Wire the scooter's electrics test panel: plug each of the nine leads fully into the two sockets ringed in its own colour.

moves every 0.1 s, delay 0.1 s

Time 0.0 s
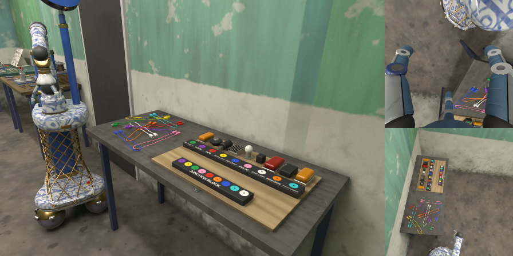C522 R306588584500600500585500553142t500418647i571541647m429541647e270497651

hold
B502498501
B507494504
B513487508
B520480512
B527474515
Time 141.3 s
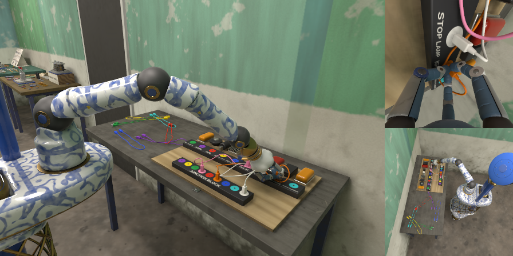C522 R580624455565572523568431524003t500495642i510504645m489504645e475533426

R501501500t500518487
R501501501i469484474
R501501501t500517488m532485474
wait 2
Rt500509495i482491489m518492489
R501500500t500501500i499500500m501500500
Rt500499500i501500500m499500500
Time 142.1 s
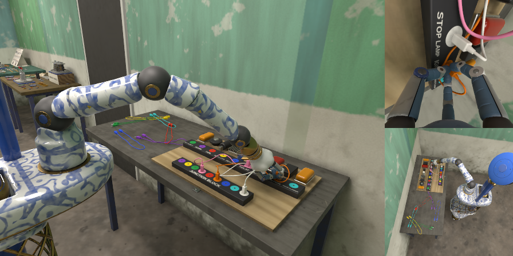C522 R580624455564573523569432524003t500495642i511504645m488503645e475532426

Rt500498500i501501500m499501500
R501500500t500498499i501501499m499501499
R501499500t500497499i501501499m499501499
R500498500t500492502i504504500m496504500
R500495500t500489504i505505501m496505501
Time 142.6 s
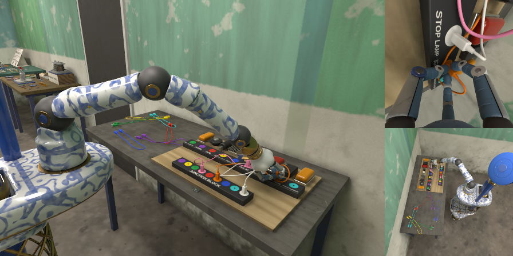C522 R580624455564573523569431524011t500490642i514506645m485505645e475532426

R498490499i504504501m498504501
R495485499t500493503i501502501
R492477498
R489470497m500501500
R484464500502502504500
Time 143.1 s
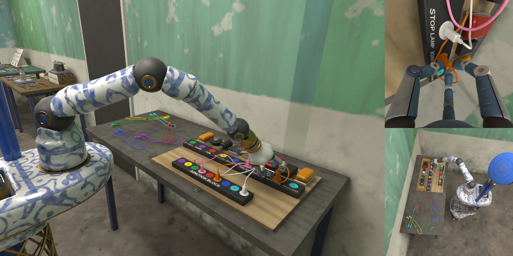C522 R577614454565573523568431524023t500480647i517509647m483509646e471522425

R478460505505503508500
R469462514507504511500
R462467522507505512500
R458476529507506513500
R456484533507506514500
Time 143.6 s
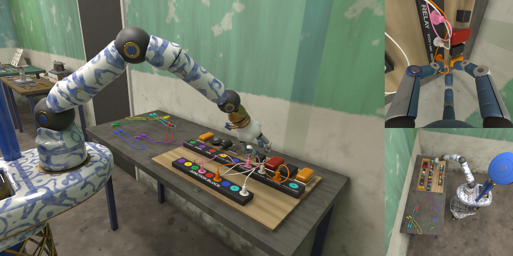C522 R562597460555580526580441513024t500480647i517509647m483510646e462507428

R456491537507506514500
R457496538506506514500
R457499539506506514500
R457501539506506514500
R457501539505506514500
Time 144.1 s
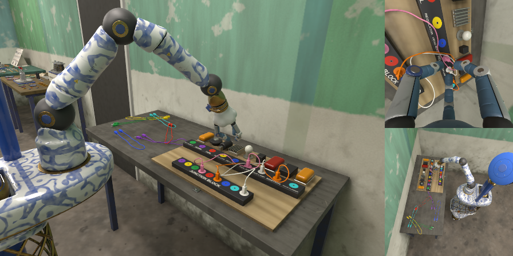C522 R538594479538587530592461497024t500480647i517509647m483510646e451495438

R457502539505506515500
R457502539505506514500
R458501539504506514500
R458501539504506514500
R458502539504507514500
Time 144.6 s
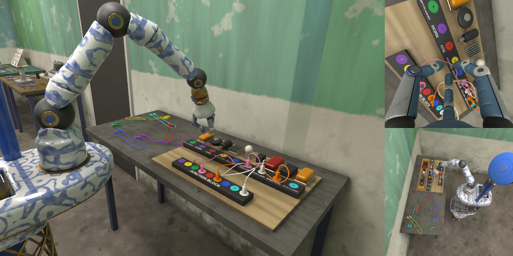C522 R515595500519592534598486483024t500480647i517509647m483510646e445491448

R458502538504507514500
R458501538503506514500
R458501538503506515500
R458502538503507514500
R458502538502507514500
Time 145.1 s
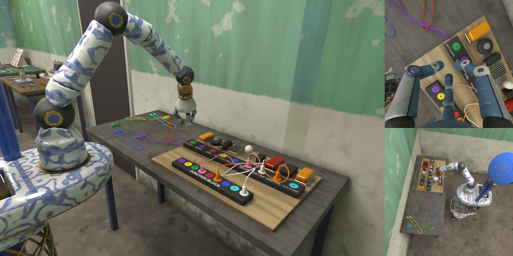C522 R492596520500592538595512471024t500480647i517509647m483510646e440490456

R458502538501506514500
R458502539502506514500
R458502538502506515500
R458504538501506515500e503509515
R458507538500506514500e504511516
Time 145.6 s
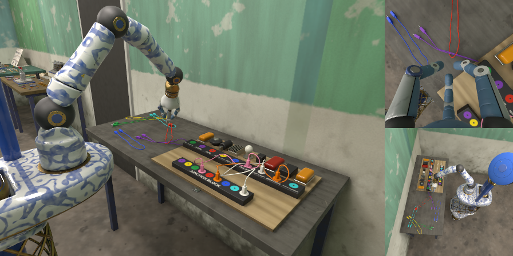C522 R468597540481589541584537460024t500480647i517509647m483510646e438492465

R459512537500506514500e505514519
R460516536501507514500
R463524534500506514500
R468530530500506514500
R477535523500505513500
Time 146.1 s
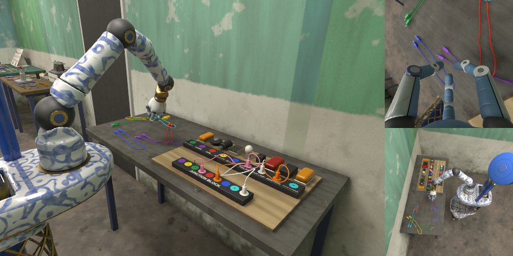C522 R447606559464582543567555451024t500480647i517509647m483510646e441500476

R485536515500504511500
R491533509500503507500
R494526506500502504500
R497515502500501502500
R500505500
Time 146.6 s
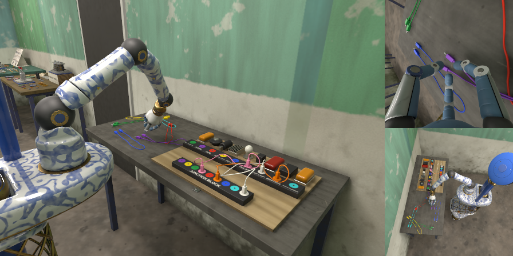C522 R440622566454577545555564446024t500480647i517509647m483510646e449515484

hold
hold
R497507503
R494514506500498500500
R492517507
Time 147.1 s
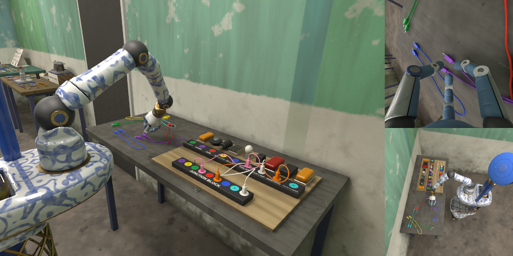C522 R439625567454577545555564447024t500480647i517509647m483510646e449517485

R493516507500498500500
R494512505
R495508505
R494504505
R493502506
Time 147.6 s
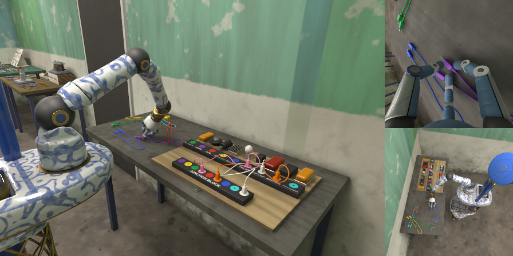C522 R435631570453577543556564448024t500480647i517509647m483510646e450523490

R493502507
R493503506
R495503504
hold
hold
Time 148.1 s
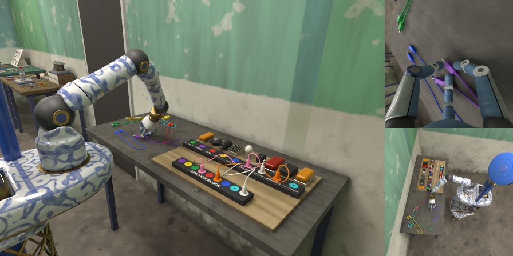C522 R432632573453577543556564448023t500480647i517509646m483509646e448525492

Ri501501500m499501501
R500500500
R499496500500502500500
R498493501500503500500
R497493503
R496496504501501500500
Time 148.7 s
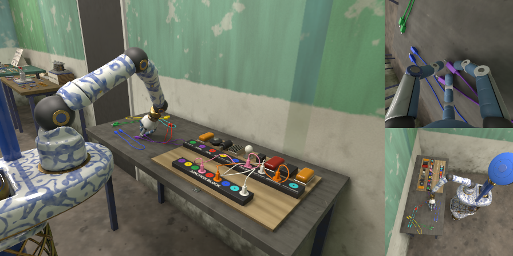C522 R432630573454577545555564446025t500480647i517510646m483510647e447523492

R498501503
R500504500
R500504500
hold
hold
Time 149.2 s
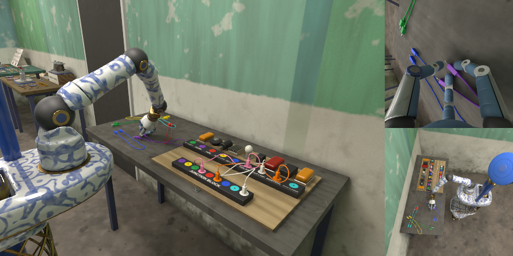C522 R431631574454576545555565447024t500480647i518510646m483510647e448524492

hold
hold
R500504499t500503500i498499500m503498500
R500508499t500506500i493496500m505497500
R500507500i491495500
R500505501t500506500i496499501m504499501
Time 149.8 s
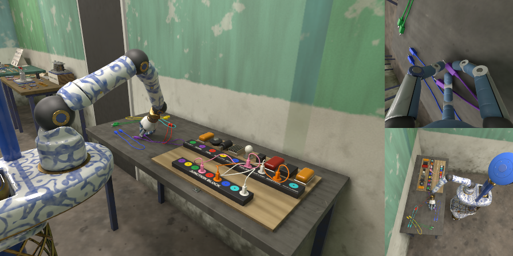C522 R431633574454576546554565447013t500485647i513505646m487505646e448525492

R500504501t500502499i499502500m501502500
Rt500504498i496501498m506501498
R499504501t500508495i490498494m511498494
Rt500511494i485495492m515496492
hold
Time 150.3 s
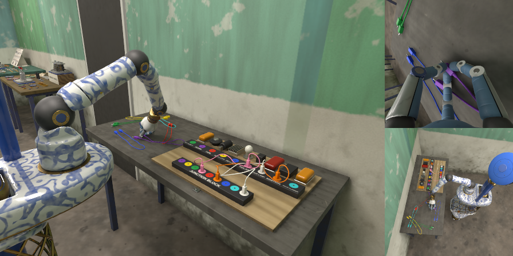C522 R431634574454576546554565447009t500488646i511503645m488503645e448526492

Ri486496493
R500501500
R501492500
R501481499500500499500
R500469499502497497500t500506497
R500461499504495494500t500504498i485495492m515495492
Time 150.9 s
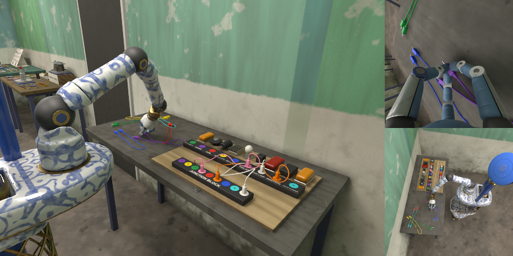C522 R431629574455577546555564447006t500492644i511503645m488504645e447523491

R501454499505492491500
R501448498506491489500i485496492
R501445498507490489500m515496493
R501444498507489489500
R501444498507489488500t500503499i484496492m516496492
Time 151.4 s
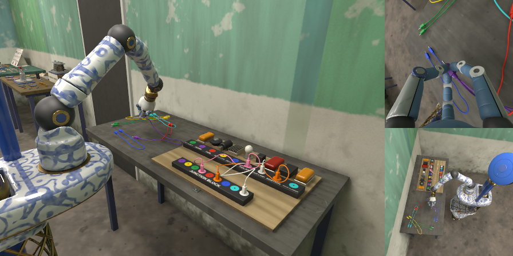C522 R432600573462579548575557466006t500492644i511504645m488504645e437501481

R501444498507489488500
R502444497506489488500
R503444496506490488500i484496491
R504445495506490488500m517496491
R505445494505489488500
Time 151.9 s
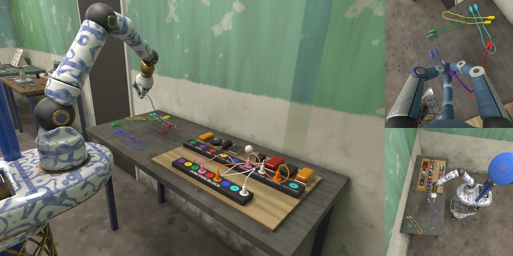C522 R433573571470580551590542486006t500491644i511504645m488504645e427489472

R507445492505489487500m517497491
R508446491505489487500
R511447488505489487500i484497491
R514449485504489488500
R520454479504489488500t500502499
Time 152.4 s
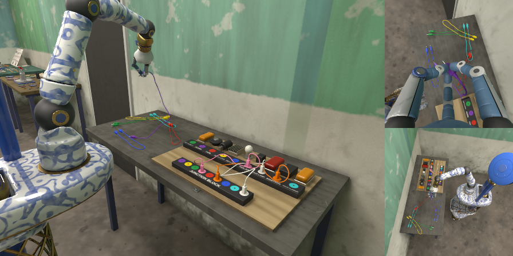C522 R438544566479581554598520509006t500491644i511504645m488504645e418481461

R525461474504489487500
R531477467504490487500m517497491
R534493464504489487500i483497491
R535510463503489487500
R535522465503489487500i483498491
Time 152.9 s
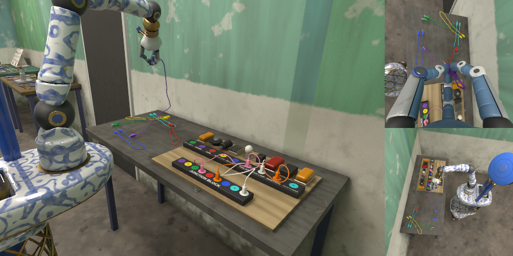C522 R454531551487581557596495529006t500491644i511504645m488504645e413477451

R533530467502490486500
R531533468502489486500t500501500i484498492
R531534470502489486500
R532535471502490486500
R532536473501490486500
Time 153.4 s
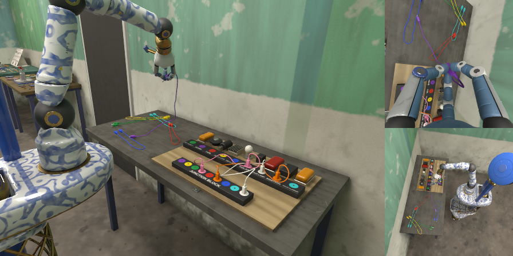C522 R472548534496580560584470546006t500491644i511505645m488504645e414476446

R533537474501489486500i483497491
R534538476501489485500m518498490
R535539479501490485500
R535539484500490485500i483498491e533512496
R536540489500490485500t501500500
